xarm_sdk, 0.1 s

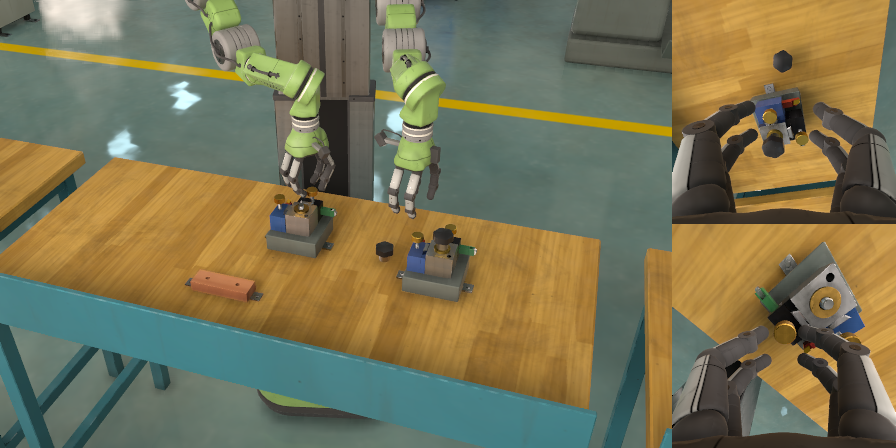R 329 -3 115, 0 0 -100, 59 -80 0, 32, tips 19 -24 146, 18 24 147, -18 24 146, -18 -24 146. L 476 232 175, 0 0 -100, -88 48 0, 64, tips 19 40 147, 18 -40 147, -18 -40 147, -18 40 147. Base. Camera 1732 171 991, -82 -7 -57, -7 100 -2
right.set_servo_cartesian([328.9, -3.1, 115.0, -179.9, 0.0, 36.4])
right.set_gripper_position(215)
right.move_thumb(18.8, -24.0, 146.3)
right.move_index(18.4, 23.8, 146.5)
right.move_middle(-18.4, 23.8, 146.4)
right.move_ring(-18.4, -23.6, 146.2)
left.set_servo_cartesian([475.6, 231.7, 175.2, -179.9, 0.0, -118.8])
left.set_gripper_position(429)
left.move_thumb(18.7, 39.7, 147.0)
left.move_index(18.4, -39.8, 146.7)
left.move_middle(-18.4, -39.7, 146.8)
left.move_ring(-18.4, 39.6, 146.6)
base.move(0.0, 0.0, 0.0)

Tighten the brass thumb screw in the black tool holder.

right.set_servo_cartesian([329.4, -3.5, 115.4, -180.0, 0.0, 36.1])
right.set_gripper_position(213)
right.move_thumb(18.8, -24.1, 146.3)
right.move_index(18.4, 23.6, 146.5)
right.move_middle(-18.4, 23.5, 146.1)
right.move_ring(-18.4, -23.9, 145.9)
left.set_servo_cartesian([475.7, 232.0, 175.1, -179.8, 0.0, -118.8])
left.set_gripper_position(432)
left.move_thumb(18.7, 40.0, 147.0)
left.move_index(18.4, -40.2, 146.7)
left.move_middle(-18.4, -40.3, 146.7)
left.move_ring(-18.4, 39.9, 146.6)
base.move(0.0, 0.1, 0.0)
